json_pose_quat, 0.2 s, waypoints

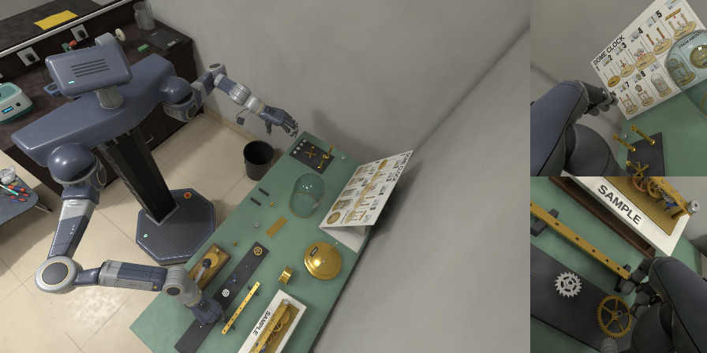R 627 -246 34, 0 0 -100, 100 0 0, 36, tips 15 12 112, 15 82 114, 6 43 74, -9 40 66, -21 39 59. L 439 418 257, 35 20 -91, -89 -21 -39, 96, tips 15 12 123, 21 -106 124, 4 -106 125, -13 -107 122, -28 -104 102. Base. Camera 780 -259 1108, -27 46 -85, 80 59 7
{"right": {"position": [0.627, -0.246, 0.034], "rotation": [0.001, 0.708, 0.707, 0.000], "gripper": 0.036, "thumb": [0.015, 0.012, 0.112], "index": [0.015, 0.082, 0.114], "middle": [0.006, 0.043, 0.074], "ring": [-0.009, 0.040, 0.066], "little": [-0.021, 0.039, 0.059]}, "left": {"position": [0.439, 0.418, 0.257], "rotation": [0.192, -0.775, 0.597, -0.080], "gripper": 0.096, "thumb": [0.015, 0.012, 0.123], "index": [0.021, -0.106, 0.124], "middle": [0.004, -0.106, 0.125], "ring": [-0.013, -0.107, 0.122], "little": [-0.028, -0.104, 0.102]}, "base": [0.000, 0.000, 0.000]}

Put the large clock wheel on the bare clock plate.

{"right": {"position": [0.627, -0.246, 0.027], "rotation": [-0.003, 0.708, 0.706, 0.001], "gripper": 0.029, "thumb": [0.016, 0.017, 0.106], "index": [0.016, 0.077, 0.108], "middle": [0.006, 0.044, 0.074], "ring": [-0.010, 0.040, 0.066]}, "left": {"position": [0.439, 0.418, 0.258]}}
